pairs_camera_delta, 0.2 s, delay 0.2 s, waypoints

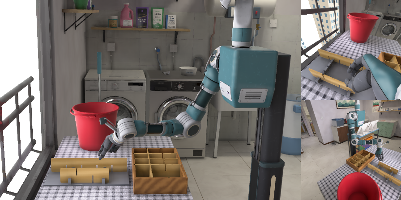R -220 249 1723, -53 84 16, -9 -24 97, 16, tips 15 31 124, 21 62 125, 4 62 126, -10 38 59, -21 37 55. Base. Camera 1502, 2 -97 -23

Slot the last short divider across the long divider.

position x=-68 y=+19 z=-9 rotation rx=-0.3 ry=+0.8 rz=-0.2 thumb thumb_x=+0 thumb_y=+0 thumb_z=+0 index index_x=+0 index_y=+0 index_z=+0 middle middle_x=+0 middle_y=+0 middle_z=-1 ring ring_x=+0 ring_y=+0 ring_z=+0 little little_x=+1 little_y=+0 little_z=+0 | base forward=+0 left=+0 turn_left=+0.0
